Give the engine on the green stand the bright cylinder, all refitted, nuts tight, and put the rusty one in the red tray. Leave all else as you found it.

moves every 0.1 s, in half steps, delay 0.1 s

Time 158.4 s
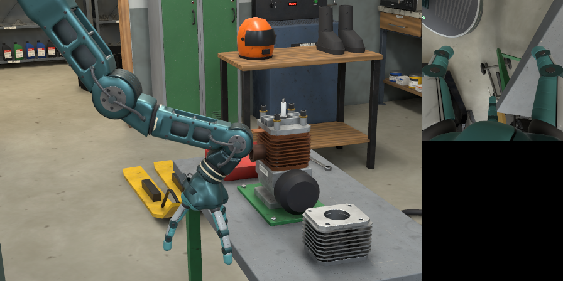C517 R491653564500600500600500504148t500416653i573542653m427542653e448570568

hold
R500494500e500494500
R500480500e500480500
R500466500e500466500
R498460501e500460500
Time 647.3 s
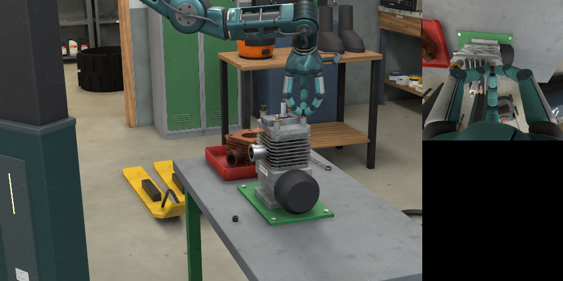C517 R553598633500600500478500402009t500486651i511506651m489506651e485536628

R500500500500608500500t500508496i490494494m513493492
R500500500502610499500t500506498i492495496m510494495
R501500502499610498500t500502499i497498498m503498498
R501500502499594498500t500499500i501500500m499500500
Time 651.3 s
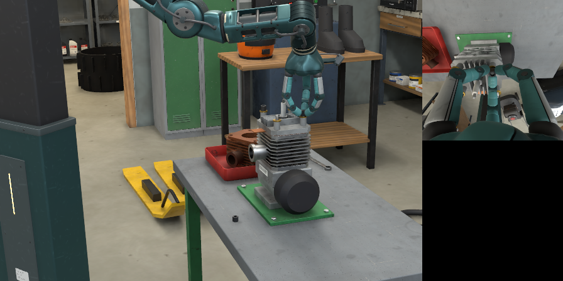C517 R553598633500600499478499402010t500486651i511506651m489507652e483539629

R500498500500542500500t500506497
R500498500500588500500t500503499i494497497m508496496
R498498501500606500500m508495495
R500500500500608500500m507496496
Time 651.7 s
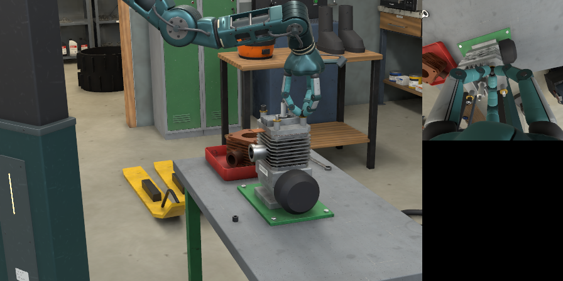C517 R553598633500600500442500419009t500486651i511506650m489506651e479544630

R501500502500608500500t500501499i498499499m502499499
R501498502499594498500t500500499i500500499m499500500
R501500502499518498500t500499500
R498500501500436500500
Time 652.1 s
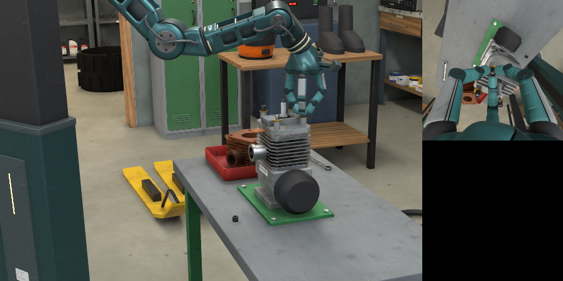C517 R553598633500600500403500474012t500486650i512507651m488507652e471553636

R499500498501398502500i499500499
R502500499501390502500t500496502i504502502m501500501
R502500499500392500500t500498501i502501501m501500500
R501500502502400499500t500504498i495497498m507496496
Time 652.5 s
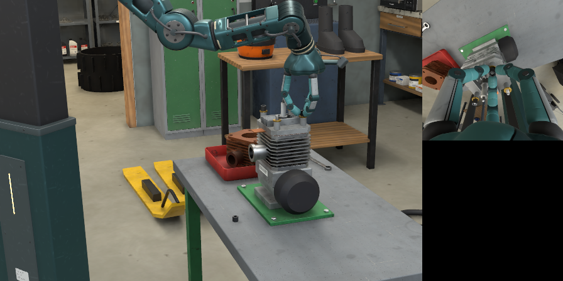C517 R553598633499600499447499415015t500483652i514508651m487507652e478546631

R501498502502438499500t500509496i489493494m512493493
R500498500502484499500t500510496i488493493m513492492
R500498500500542500500m513492492
R500498500498588501500t500505498i492495496m511494494
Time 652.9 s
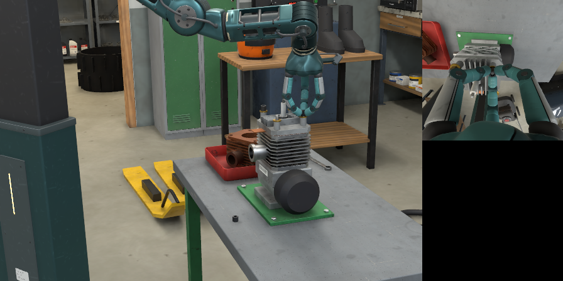C517 R553598633500600500476500403009t500487650i511506650m489506651e484538629

R500498500500606500500t500504498i494496497m509495495
R500500500500608500500t500503498i494497497m508496496
R500500500500608500500t500501500i498499499m503498499
R501498502499594498500t500499500i500500499m499500500
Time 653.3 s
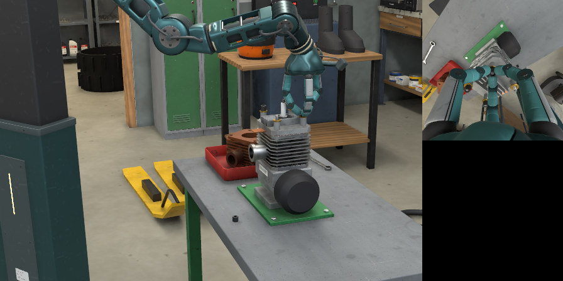C517 R553598633499600500414499449010t500487650i511506650m489506651e475549633

R501500502499518498500i501500500
R498500501500436500500
R499500498501398502500
R502500499500390500500t500496502i503502502m501500501
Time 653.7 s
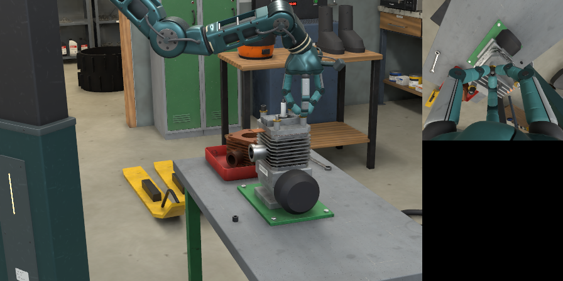C517 R553598633500600500417500445012t500485651i513507651m488507652e473551634

R502500499500390500500m499501501
R500500500500398500500t500502500i497498499m505497498
R499498503503438501500t500508496i490494494m511494493
R498500501503478501500t500511495i486492492m514492491
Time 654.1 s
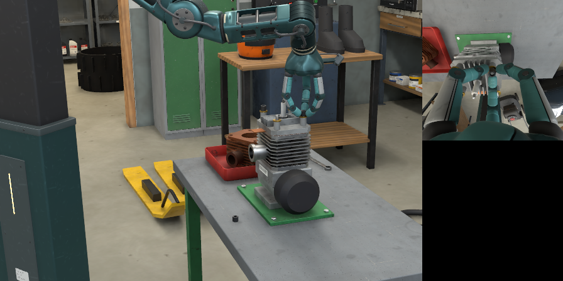C517 R553598633500600499478499402013t500484652i513507651m488507652e483539629

R500498500i489494494
Rt500505498i492495496m510494495
Rt500503499i494497497m507496496
hold
R501498502500508500500
